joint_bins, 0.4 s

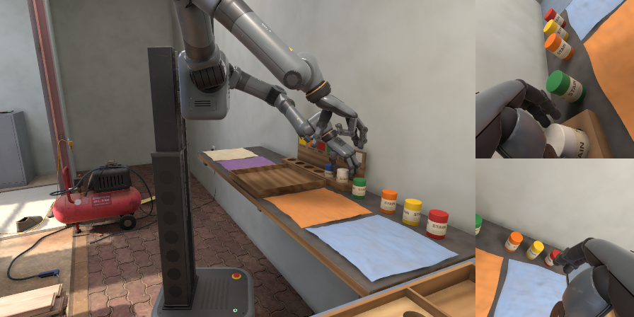R joints 15 138 -52 123 -31 10 151, 442 -416 1056, 0 0 -100, 100 0 0, 96, tips 17 -13 122, 29 106 123, 6 107 125, -13 40 67. L joints 64 30 -87 91 30 -47 43, 583 -79 873, 19 15 -97, -63 77 0, 54, tips 17 -11 124, 27 -82 125, 6 -82 125, -13 -40 67. Torso joints 711. Base. Camera 190 -1204 1218, -2 97 -25, 100 2 -1

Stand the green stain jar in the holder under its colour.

128 128 128 128 128 128 128 255 128 128 128 128 128 128 128 128 128 128 128 128 184 128 63 129 133 161 192 143 128 128 128 128 128 128 128 128 128 128 128 128 128 128 128 128
